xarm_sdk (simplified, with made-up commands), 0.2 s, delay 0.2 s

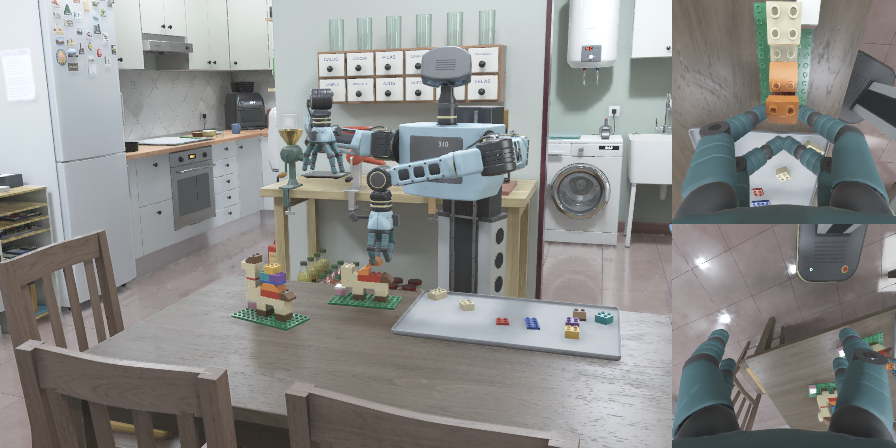R 292 -320 334, 0 0 -100, 0 100 0, 112, tips 19 -66 131, 19 66 131, -19 66 131, -19 -66 131. L 473 65 131, 1 0 -100, -92 -40 -1, 24, tips 18 19 130, 19 -22 131, -19 -5 126, -19 4 126. Camera 1879 1183 609, -72 -66 -21, -67 74 -2
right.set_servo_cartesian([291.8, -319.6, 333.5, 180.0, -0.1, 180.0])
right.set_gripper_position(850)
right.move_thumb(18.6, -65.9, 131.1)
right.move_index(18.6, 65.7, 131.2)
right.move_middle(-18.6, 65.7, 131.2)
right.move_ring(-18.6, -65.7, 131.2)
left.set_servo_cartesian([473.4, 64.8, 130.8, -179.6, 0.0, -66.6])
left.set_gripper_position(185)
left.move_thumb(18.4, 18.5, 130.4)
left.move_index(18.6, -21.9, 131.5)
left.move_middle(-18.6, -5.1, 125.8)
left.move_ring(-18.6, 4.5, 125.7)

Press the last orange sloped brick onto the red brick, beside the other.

right.set_servo_cartesian([292.0, -319.3, 333.6, 180.0, -0.1, 180.0])
right.move_thumb(18.6, -65.8, 131.2)
left.set_servo_cartesian([473.0, 63.7, 111.2, -178.6, 0.3, -66.9])
left.set_gripper_position(71)
left.move_thumb(18.5, -12.1, 114.5)
left.move_index(17.6, 25.0, 99.5)
left.move_middle(-18.6, 21.7, 105.9)
left.move_ring(-18.6, -21.6, 106.0)
